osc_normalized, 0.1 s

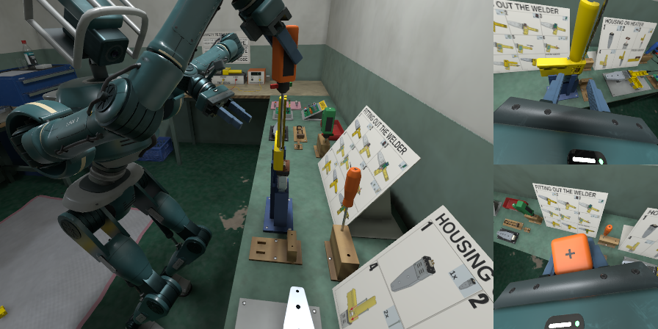R 563 -2 486, 51 39 -77, 61 -79 0, 42. L 438 35 316, 85 -16 -50, -18 -98 0, 44. Base. Camera 651 -580 552, -27 82 -50, 95 30 -3

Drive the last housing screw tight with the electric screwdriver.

[0.001, 0.002, 0.018, -0.003, -0.004, 0.012, 0.45, 0.000, 0.000, 0.000, 0.000, 0.000, 0.000, 0.20, 0.000, 0.000, 0.000]
